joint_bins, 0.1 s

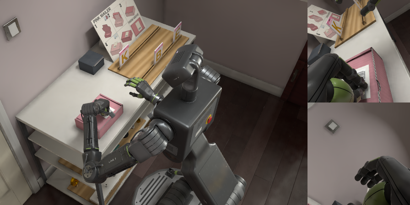R joints 16 40 -70 134 -71 -73 81, 406 -96 940, 91 4 -42, 42 6 91, 45, tips 15 17 124, 21 76 125, 4 77 125, -13 77 122, -28 79 109. L joints 38 32 -42 106 67 -68 -24, 451 50 841, 6 -14 -99, -32 93 -15, 0, tips 13 -44 122, 23 -51 126, 4 -50 125, -13 -51 122, -27 -53 109. Torso joints 381. Base. Camera -375 861 2221, 36 -56 -75, -82 -58 4

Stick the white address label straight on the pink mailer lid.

128 128 128 128 128 128 128 119 128 128 128 128 128 128 128 128 128 128 128 128 128 128 128 131 128 129 130 129 125 131 0 128 128 128 128 128 128 128 128 128 128 128 128 128 128 128 128 128 128 128
